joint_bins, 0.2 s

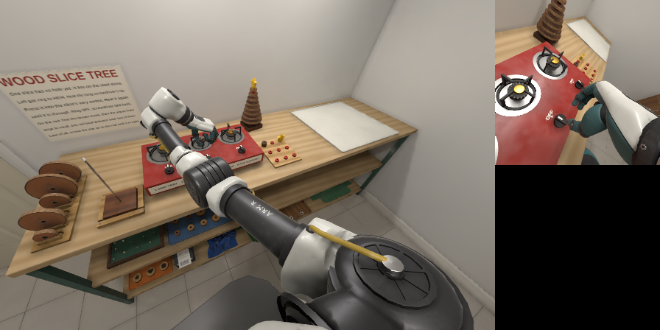R joints 72 -8 34 -41 -106 93, 652 -254 179, 2 0 -100, -9 -100 0, 26, tips 15 26 124, 24 67 125, 6 67 125, -10 41 66, -21 40 59. Torso joints 308. Base. Head -36 41. Camera 93 -51 611, 57 -43 -70, -58 -81 4

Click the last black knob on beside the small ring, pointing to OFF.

130 128 128 128 126 127 71 128 128 128 128 128 128 128 128 128 128 128 128 128 127 129 128 128 128 128 128 128
